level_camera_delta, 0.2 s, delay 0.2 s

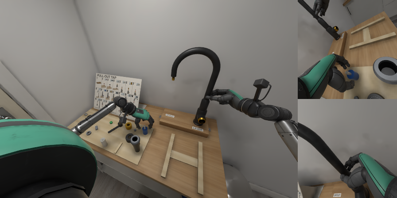R 295 306 419, -74 40 54, 58 -1 81, 19, tips 22 30 124, 24 65 125, 7 63 124, -10 43 56, -22 42 51. L -51 482 382, 0 100 0, -99 0 -12, 46, tips 15 -16 124, 24 -77 126, 6 -77 126, -10 -40 66, -22 -39 60. Base. Head 32 31. Camera 1340, -3 59 81, 100 5 0

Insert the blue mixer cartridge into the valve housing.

R499499501500500500485t502535483i497482493m499484493r500500500l500500500 L499513500500500500499t500500500i500500500m500500500r500500500l500500500 B500500500
